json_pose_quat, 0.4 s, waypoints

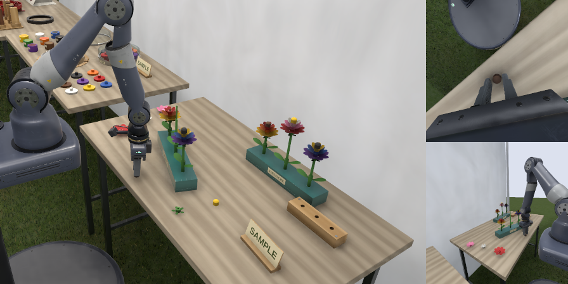R 333 -129 25, -6 3 -100, 37 93 0, 26. Base. Camera -164 -1253 876, 50 70 -51, 83 -55 6
{"arm": {"position": [0.333, -0.129, 0.025], "rotation": [0.032, -0.189, -0.981, -0.008], "gripper": 0.026}, "base": [0.000, 0.000, 0.000]}

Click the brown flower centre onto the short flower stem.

{"arm": {"position": [0.333, -0.130, 0.021], "rotation": [0.031, -0.189, -0.981, -0.008]}}
